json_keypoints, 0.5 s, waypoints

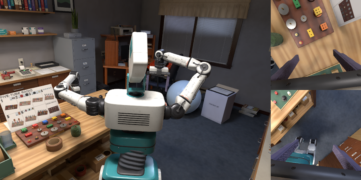R 341 -151 406, 0 0 -100, 0 -100 0, 128. L 516 517 161, 0 0 -100, 81 58 0, 128. Base. Camera -890 -9 884, 93 1 -37, 3 -100 5
{"right": {"points": [341.2, -151.4, 525.7, 341.2, -77.2, 405.9, 341.2, -225.2, 405.5]}, "left": {"points": [516.2, 517.0, 280.7, 575.9, 560.1, 160.4, 455.9, 473.6, 160.9]}, "base": [0.0, 0.0, 0.000]}

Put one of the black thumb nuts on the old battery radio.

{"right": {"points": [340.6, -151.0, 526.0, 340.6, -77.0, 406.0, 340.6, -225.0, 405.9]}, "left": {"points": [515.4, 517.1, 281.1, 575.5, 560.4, 161.1, 455.4, 473.8, 161.0]}, "base": [-0.3, 0.0, -0.249]}
